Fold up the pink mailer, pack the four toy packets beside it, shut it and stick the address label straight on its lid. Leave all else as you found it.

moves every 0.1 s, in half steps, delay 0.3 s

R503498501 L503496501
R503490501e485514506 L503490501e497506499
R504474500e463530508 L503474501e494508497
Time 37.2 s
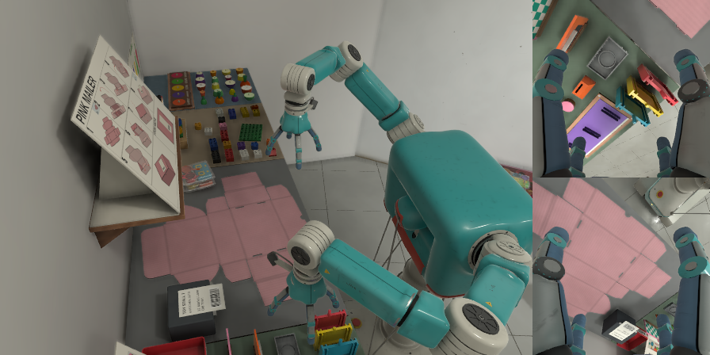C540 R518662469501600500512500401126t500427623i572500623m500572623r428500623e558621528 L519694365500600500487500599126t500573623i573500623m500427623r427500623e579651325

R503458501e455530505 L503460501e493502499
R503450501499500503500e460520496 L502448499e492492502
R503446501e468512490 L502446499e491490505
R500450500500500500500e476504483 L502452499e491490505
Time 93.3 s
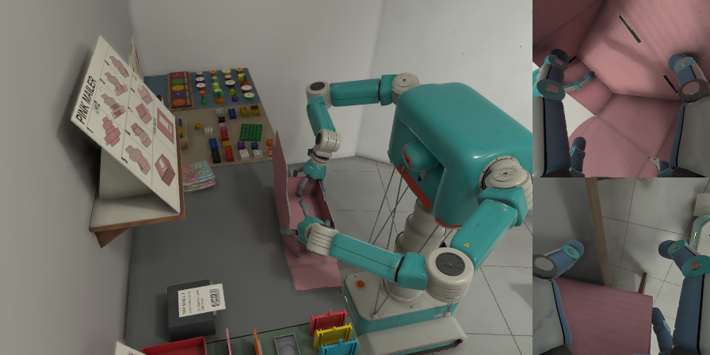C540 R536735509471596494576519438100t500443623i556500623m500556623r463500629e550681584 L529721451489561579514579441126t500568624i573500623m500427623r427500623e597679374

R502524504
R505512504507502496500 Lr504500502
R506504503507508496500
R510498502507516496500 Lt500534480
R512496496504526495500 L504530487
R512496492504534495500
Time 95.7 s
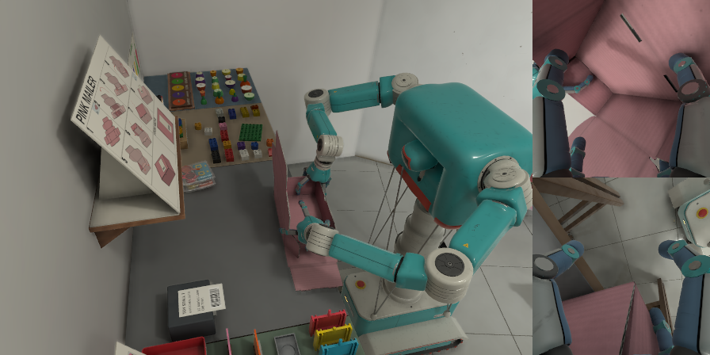C540 R541734508482598512542519411100t500443623i556500623m500557624r442500621e549683573 L529720451490561579515579441126t500568624i573500623m500427623r427500623e598679374

R499492498
hold
R497498499r501500501
R497494499502498499500
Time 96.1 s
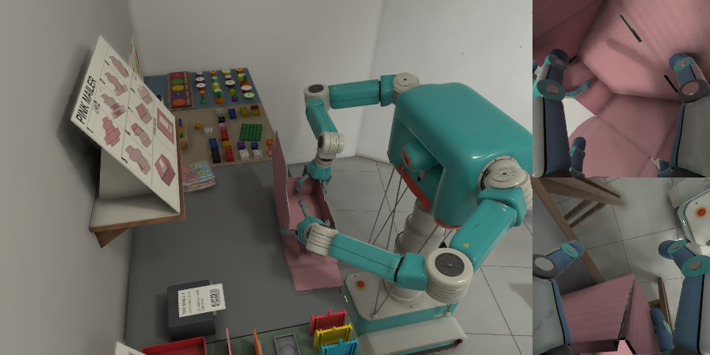C540 R541730507482598512542519411100t500443623i556500623m500557623r441500621e547677573 L529720451490561579515579441126t500568624i573500623m500427623r427500623e598678374

R497472499503488494500
R495450498505476488500
R491444500506472486500m500498501e495454503
R488446504505470484500e496446505
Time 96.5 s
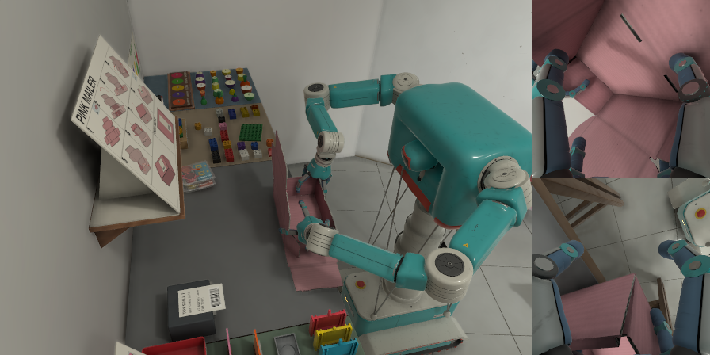C540 R541729507482598512544519412101t500443623i556500623m500557623r443500623e547677573 L529720451490561579515579441126t500568624i573500623m500427623r427500623e598678374

R488450506507470483500e497452504
R484452508507472483500m500499500e499464503
R478456509506474486500e500462500
R465462511505476488500e501458502
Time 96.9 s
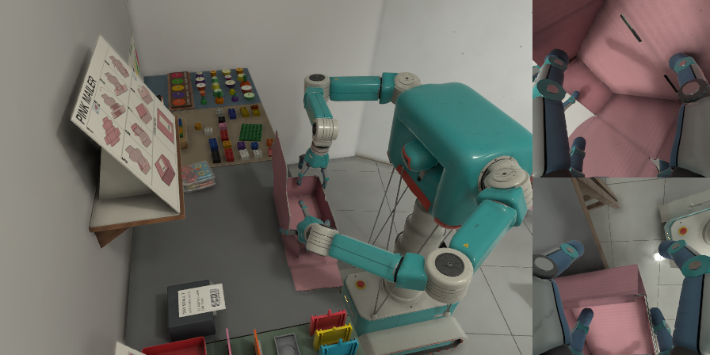C540 R539717508491599513564516425100t500443623i556500623m500557623r443500623e546667573 L529720451490561579515579441126t500568624i573500623m500427623r427500623e598678374

R440478515505486493500m500501500e501470497
R422494518
R446508512
R479520504503500501500
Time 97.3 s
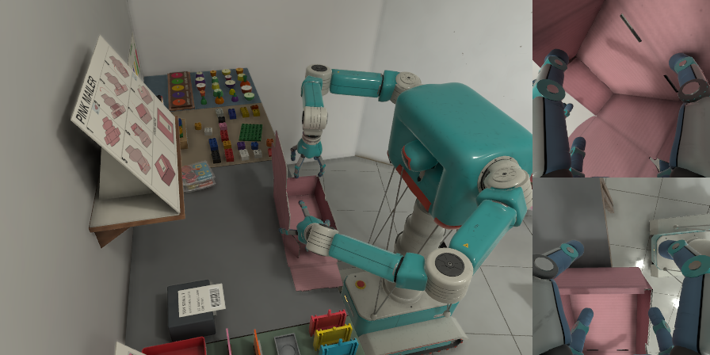C540 R533708511498599516578511439099t500443623i556500623m500556623r443500623e546658573 L529720451490561579515579441126t500568624i573500623m500427623r427500623e598679374

R495526498 Lr502500501
R498528496
R499528498 Lt500534479
R500536500
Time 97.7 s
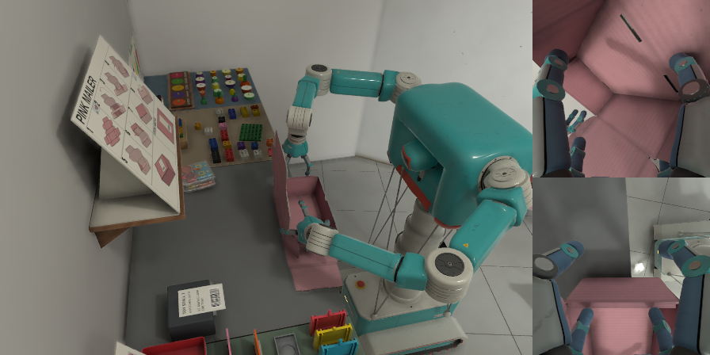C540 R524711514498598517578512439100t500443623i556500623m500556623r443500623e546658573 L529720451490561579515579441126t500568624i573500623m500427623r427500623e598678374

R500536500 Lt500533479r504500502
L504530487
R499534498m500500502r501500501
Lt500533480
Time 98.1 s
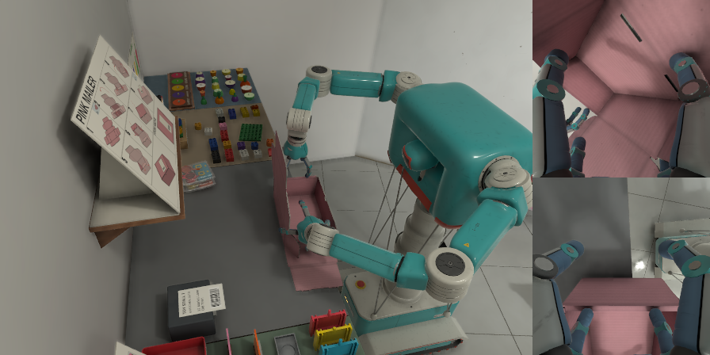C540 R523713513498599515579510439100t500443623i556500623m500557622r443500622e546660573 L529720451489561579515579441126t500569624i573500623m500427623r426500623e597679374

R501526497m500500503r501500502 Lt500532481
R501494488507500501500 Lr506500502
R504464473504496500500 Lt500531481
R509462439496486500500 Lt500531482r506500502
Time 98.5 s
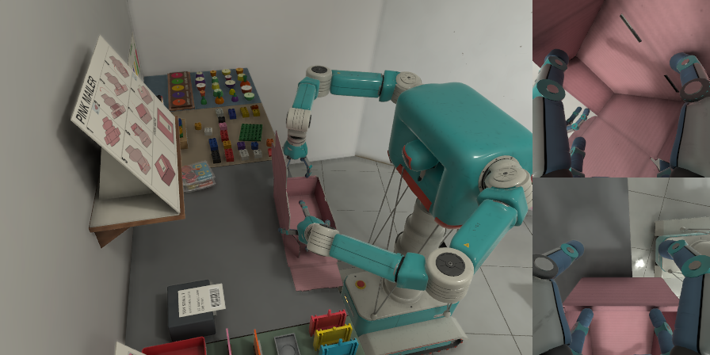C540 R523713513498599513579510439100t500443623i556500623m500557622r443500622e546660574 L529720451489561579514579441126t500569623i573500623m500427623r425500623e598679374

R513482408486478498500m500499499r500500499
R513498394482476496500 Lt500531483
R512510401482476496500m500500499
R506548438489474497500e503528462
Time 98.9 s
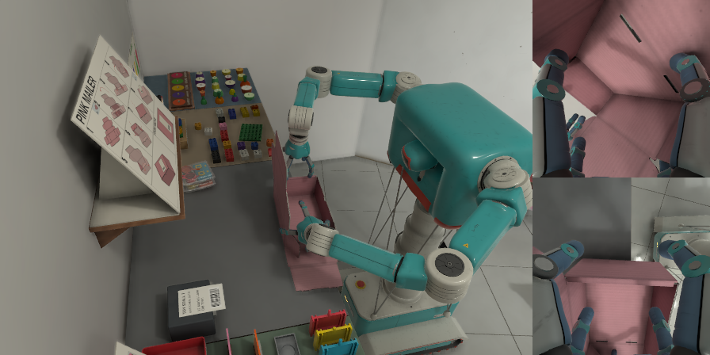C540 R525708504499599511583507445100t500443623i556500623m500557624r444500624e546658569 L529720451490561579515579441126t500568623i573500623m500427623r428500623e598679374

R501588477497472499500e502544487
R498606496498472501500e502554499 Lr504500502
R498604496498476501500
R499584498500486500500 Lt500532481
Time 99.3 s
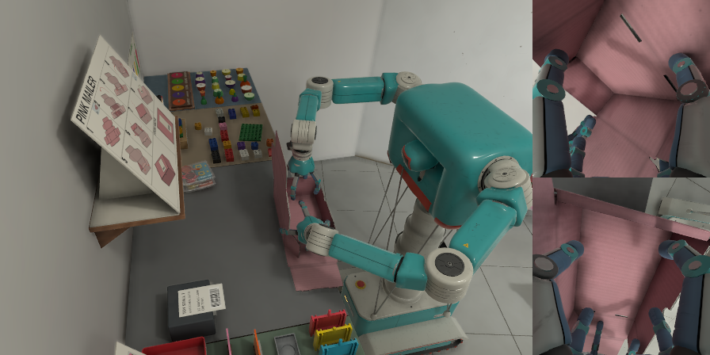C540 R527715487500600500592500462100t500443623i556500623m500557623r443500623e546662556 L529720450490561579515579441126t500568625i573500623m500427623r428500623e597678374

R500564500 Lr504500502
R498534501i502500500 Lt500532480
Lt500532480
Lt500533480r505500502
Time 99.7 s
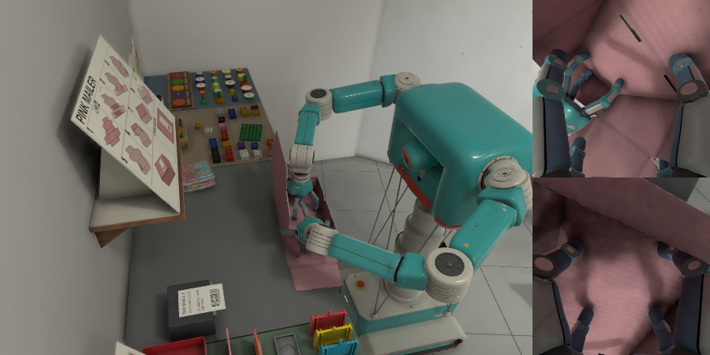C540 R527734487500600500597500476100t500443623i556500623m500557623r443500623e547673555 L529720450490561578515579440126t500568625i573500623m500427623r427500623e597678374

hold
Rr499500501 L502526487t500516492i496500500m500505500r503500501
L500506478t500497498i488500500m500513500r501500500
L494482467t500493499m500512500
Ri501500502 L489474454500502496500t500491500i490500499m500510500
Rt500500501m500499501 L489480449499504489500t500491501i497500500m500504500
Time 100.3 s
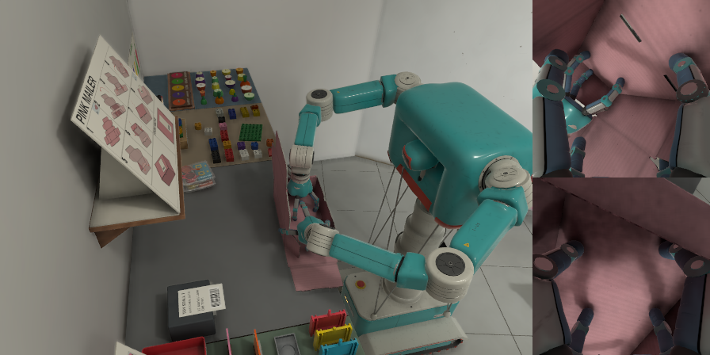C540 R527735486501600500597499476100t500443623i556500622m500557623r444500622e547674555 L529720450490561579515579440126t500568624i572500624m500429623r427500623e597679374

Rr498500501 L486492460497504477500t500495500i496500500m500503500
Rr497500501 L483496480495506469500t500494502i483500501m500518501r520500505
Rm500499501 L484498490494508467500t500504500i498500500m500501500r503500500
L492496493494508467500t500501499r508500498
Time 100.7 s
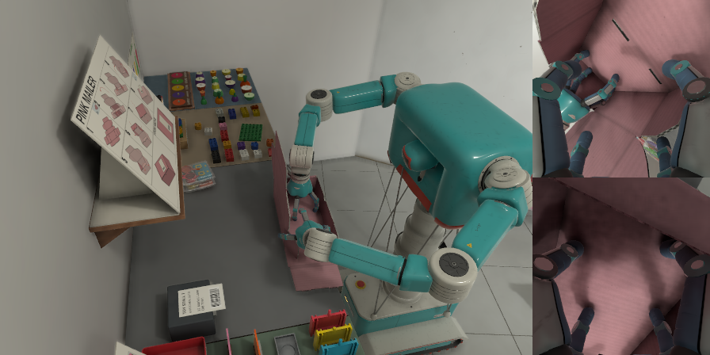C540 R527734486501600500597499476101t500443623i558500622m500557623r445500623e547674555 L528717441494562578517577439104t500559623i559500623m500442623r428500623e598677373

Rt500500499i499500502r496500501 L522496504491506478500r504500497e489482510
L555498519490506489500t500498499r507500498e524480467
Rr495500501 L575500522491504500500t500489500i483500499m500517499r514500502e541480445
L573504523491502509500t500499500i501500499m500499499r503500500
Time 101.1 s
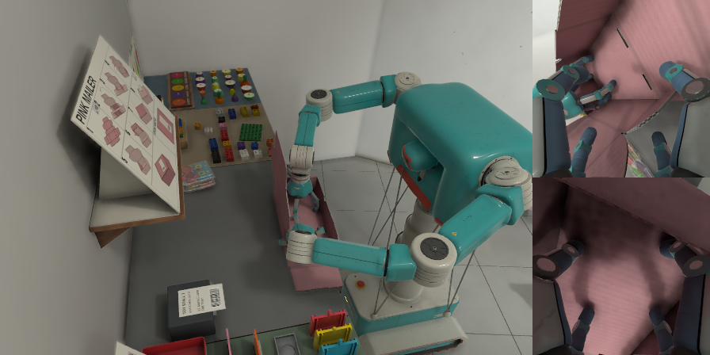C540 R527734486500600500597500476101t500443624i558500623m500557623r445500623e547674555 L526716438513565575532569435098t500559624i553500624m500447624r436500625e589674383

Rm500498500r494500500 L549508517493502522500t500502500r503500500
L522512509495502530500i509500500m500491500
Ri498500501r493500500 L509516504497502533500i504500500
L503516501497500533500
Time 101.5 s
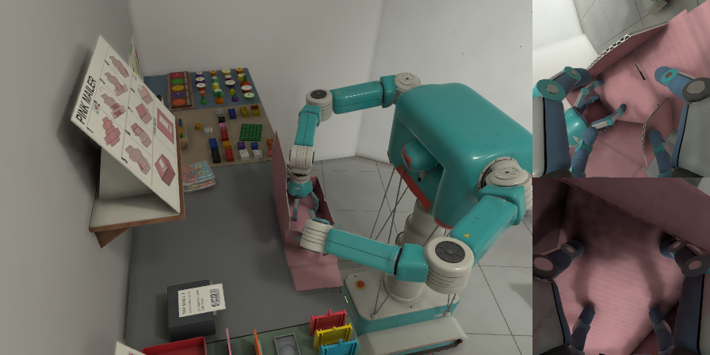C540 R527734486500600500597500476101t500443623i558500623m500557623r445500624e547674555 L540716442516570569531563429086t500552623i548500623m500452623r444500624e596670374

L488514490497500529500
Rr492500499 L470510482496502522500
L451504487498500510500
L444500504501500497500
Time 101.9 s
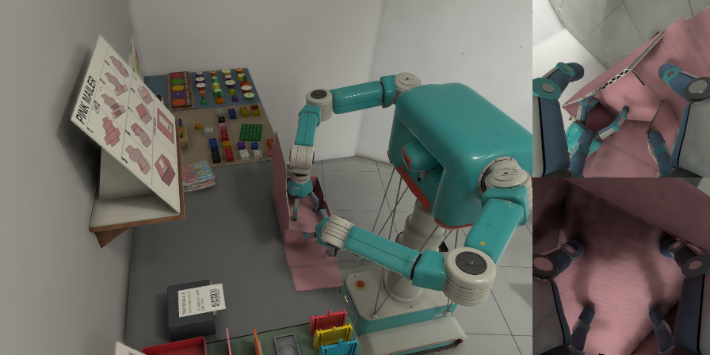C540 R527734486500600500597500476100t500443623i558500623m500557623r445500624e547674555 L543720443498574567514567427100t500556623i556500623m500443623r443500623e604670367

Ri497500502r491500500 L457498534e459502537
Rr491500500 L475500560e464496535
Rm500498501 L487500566i495500501
Rr490500499 L493502565i494500501
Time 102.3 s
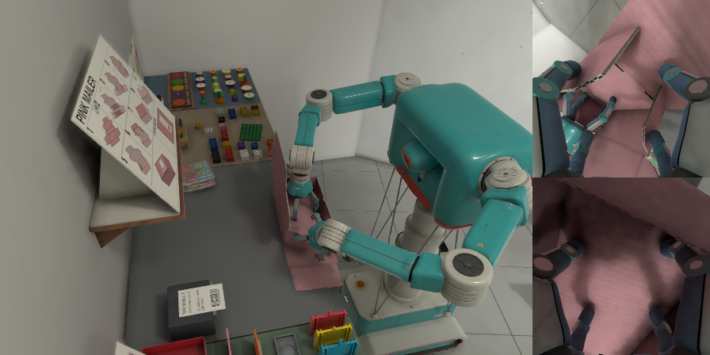C540 R527734486500600500597500476100t500443623i558500623m500557623r445500623e547674555 L535721441492574566508567426100t500556623i560500623m500443623r444500623e601672370

L495502543r499500500
Ri496500502r490500499 L498500522
L498500513i502500500r497500500
L498500514i503500500
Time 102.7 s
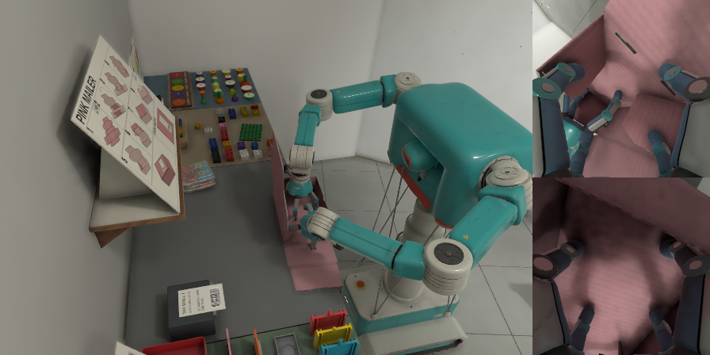C540 R527734486500600500597500475100t500443623i558500623m500557623r445500623e547674555 L531721452492575566508567426100t500556623i554500623m500443623r445500623e595672376

Rm500497501r497500500 L499500512i504500500r497500500
Rr498500500 L499500512r497500500
Rr499500500 L498500513i504500499
Rt500501500i496500501 L497500511
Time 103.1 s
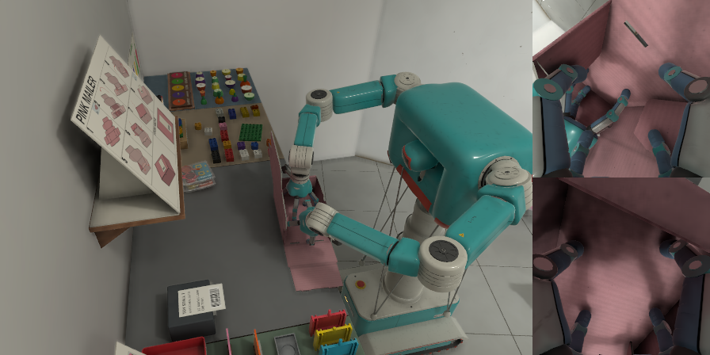C540 R527734486501600501597499475101t500443623i558500623m500557623r438500623e547674554 L531721455492574566508567426100t500557623i553500624m500443623r444500623e593672378

Rt500505501i492500501m500492501r508500501 L497500508i504500499r498500499
Rt500509501i486500501m500486501r515500502 L497500508
Rt500511501i482500501m500483501r518500502
Ri483500501
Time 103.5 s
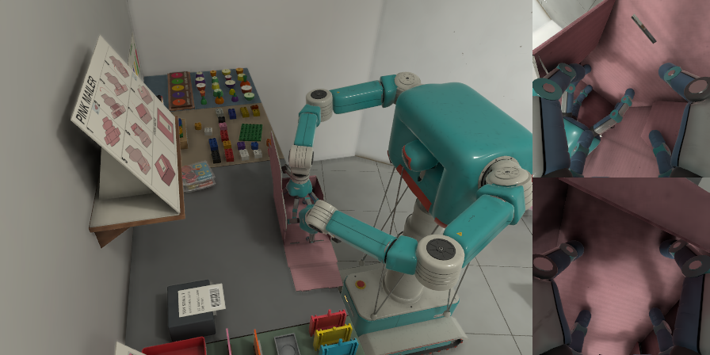C540 R527734486501600501597499475100t500443623i558500623m500557623r438500623e547674554 L531721458492574566508567426100t500556623i556500623m500443623r443500624e592672379

Rt500508500i485500501m500485500r514500501 Li504500499
Rt500504500i487500501m500488501r510500501 Lr499500500
Rt500501500i492500501m500494501r505500501
Rt500498500i494500501m500497501r504500500 L500500491
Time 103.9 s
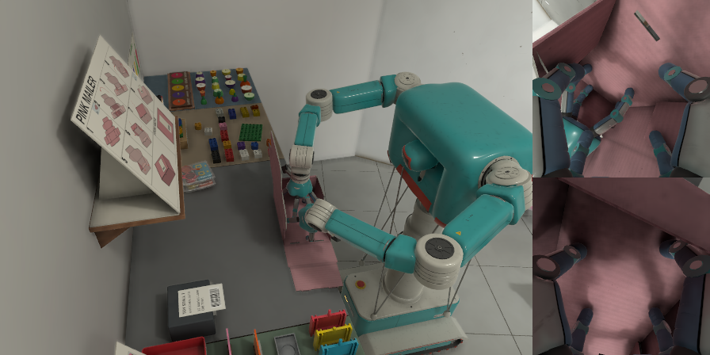C540 R527734486500600500597500476095t500448623i557500623m500556623r443500623e547674555 L531721459492574566508567426100t500556623i556500623m500443623r443500623e592672379

Rt500497500i495500501m500498501r503500500 L502500478i504500499
Ri496500501m500499501r502500500 L503500467r499500500
Rt500496500i497500501 L503498458
Rm500500501 L504496446503500501500e527494470
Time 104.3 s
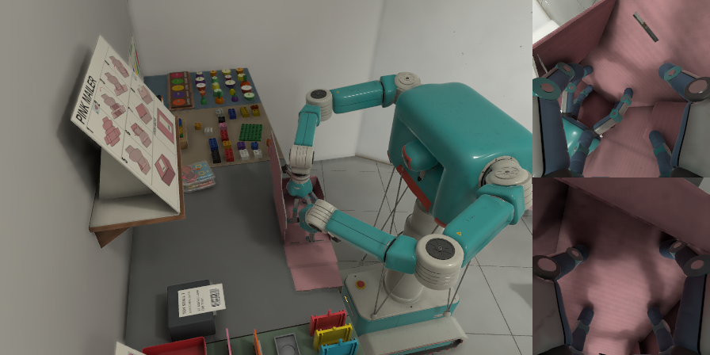C540 R527734486500600500597499476092t500449623i557500622m500554623r443500623e547674555 L531721458492574566508567426100t500556623i556500623m500443623r443500623e592672379

Rr501500500 L508494433i503500500
Rt500495500i498500501m500501500 L511492418504500503500i501500500r499500500
L519490411505500509500i498500501r501500500
Rm500501501 L544496425502500517500
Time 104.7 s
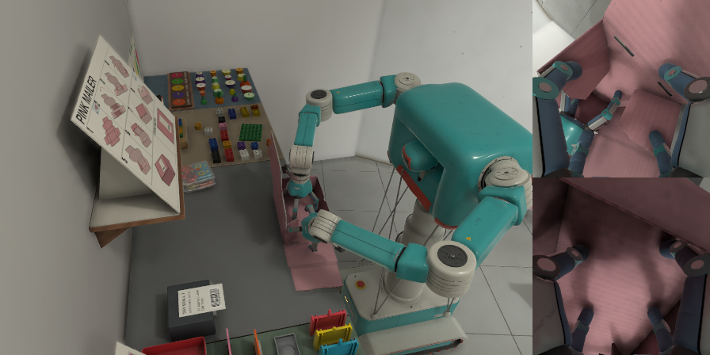C540 R527734486501600500597499476092t500449623i557500622m500554623r443500623e547674555 L533721447492574567508568427100t500556623i559500622m500443623r443500623e597672374

L569504446503502523500i497500500
L587512464504502529500e608490444
L594516478504502529500i499500500
L597522492503502523500
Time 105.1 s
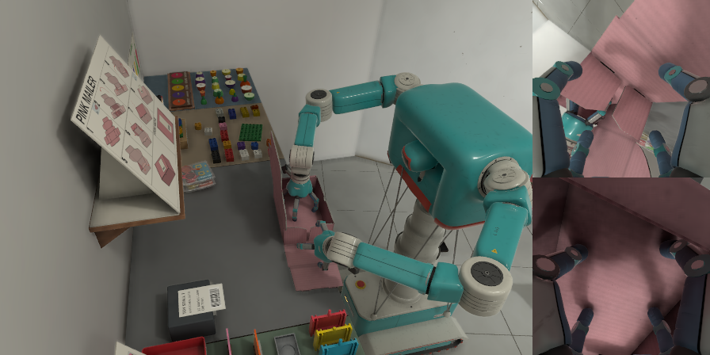C540 R527735486500600500597500476093t500448623i557500622m500554622r443500623e547674555 L540719430485571569502570428100t500557623i558500623m500443623r443500623e610672363

L595530500504502516500
L590534509502502508500
L584536515
L551522512
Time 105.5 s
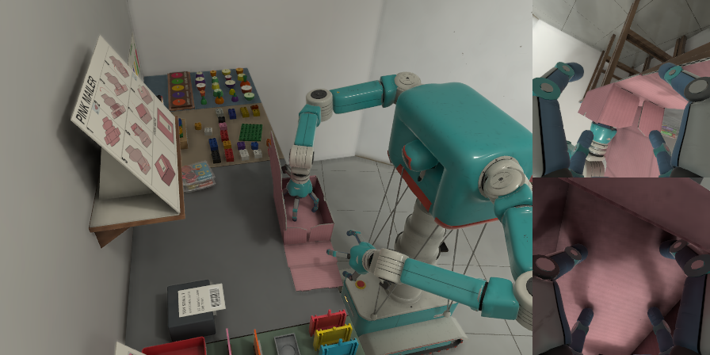C540 R527735486501600500597499476093t500448623i557500622m500554622r443500623e547674555 L561724426472565571487571430100t500557623i557500623m500443623r443500623e633669352

L515508503
hold
hold
hold
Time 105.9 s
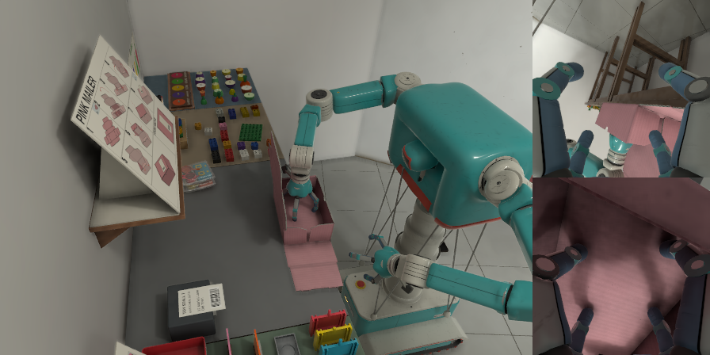C540 R527734486501600500597499476093t500448623i557500622m500554622r443500623e547674555 L575729428471564571485571431100t500557623i557500623m500443623r443500623e645668350

hold
L496500500e496496500
L493500499e494498501
Le496498500
hold
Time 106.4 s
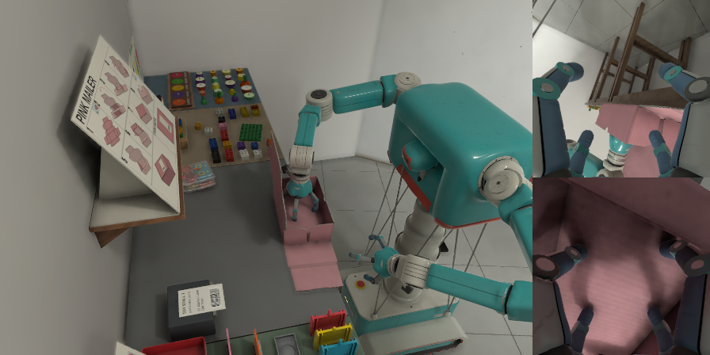C540 R527734486501600500597499476093t500448623i557500622m500554622r443500623e547674555 L575729428471564572485571431100t500557623i557500623m500443623r443500623e645668350

hold
hold
L496544505
L492588511500498500500
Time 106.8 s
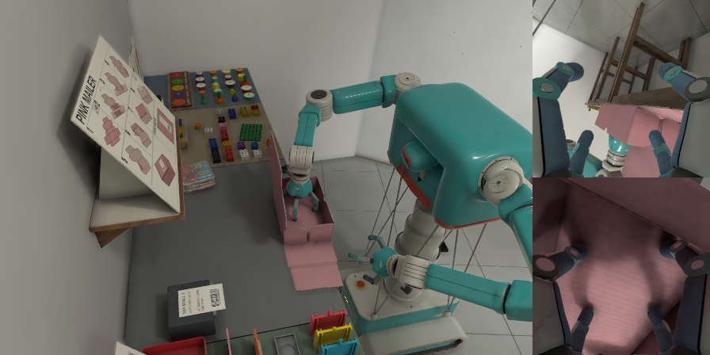C540 R527734486501600500597499476093t500448623i557500622m500554623r443500623e547674555 L575730428471564572485571431100t500557623i557500623m500443623r443500623e644667350

L488600511
L478590509
L454562506e459558521
L432524504498500501500e451532519
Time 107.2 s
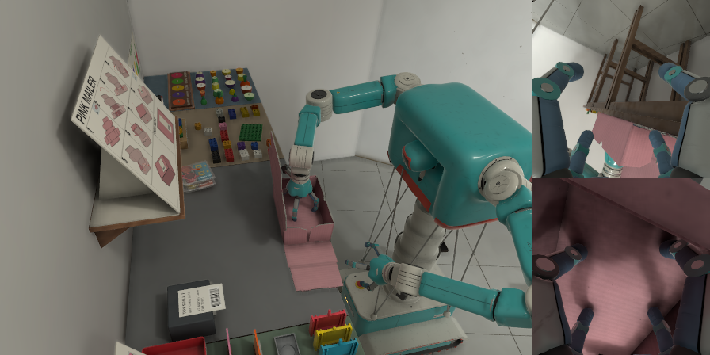C540 R527734486501600500597499476093t500448623i557500622m500554623r443500623e547674555 L574742429471563572485571431100t500557623i557500623m500443623r443500623e642674351

L446464505497506506500e465490507
L475416508494512510500e486456494
L488412508490516516500e493448490
L488434508486520521500
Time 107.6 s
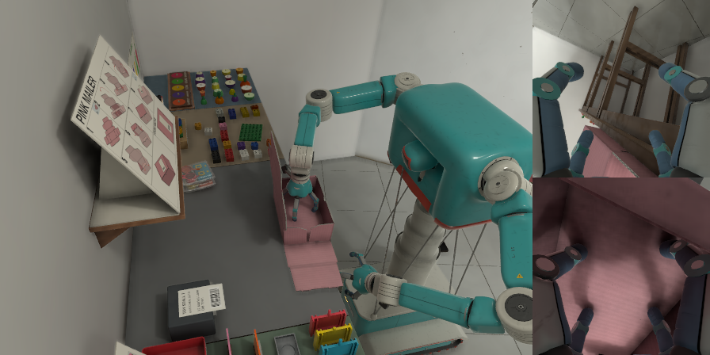C540 R527735486501600500597499476093t500448623i557500622m500554623r443500623e547674555 L563752431471563571484570431100t500557623i557500623m500443623r443500623e634686355

L486454507482522523500
L484464508482522523500
L485474510478520523500
L486478512474516523500r498500500
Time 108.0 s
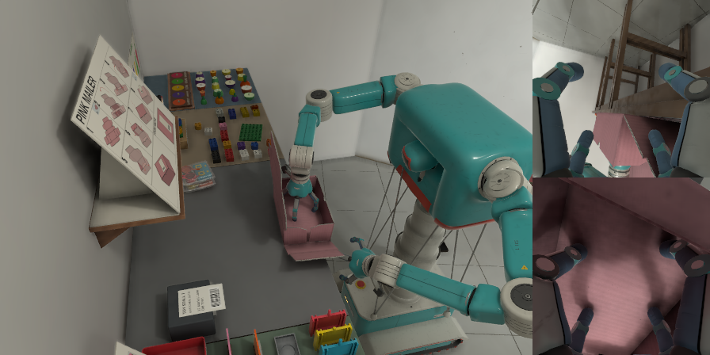C540 R527734486501600500597499476093t500448623i557500622m500554623r443500623e547674555 L561735432471566570466561429100t500557623i557500623m500443623r444500623e631677354

L486482512473514521500
L488484511472514519500r497500499
L488484511469512518500
L488484511469512518500
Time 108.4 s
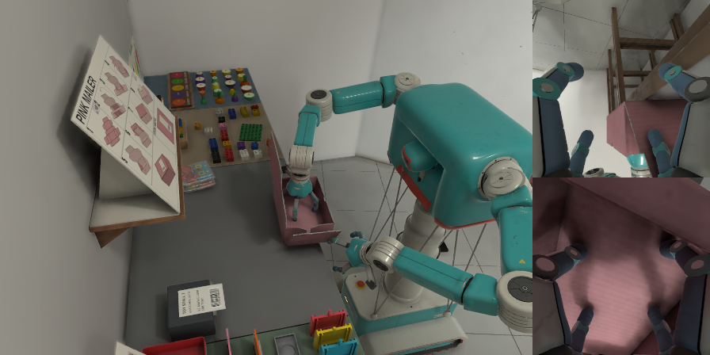C540 R527734486501600500597499476093t500447623i557500622m500554623r443500623e547674555 L558730434469572562447540426100t500557623i557500623m500443623r445500624e627672354

L488486511469512518500r496500499
L488484508468510517500r495500499
L491472509467502515500
L492460511465494511500
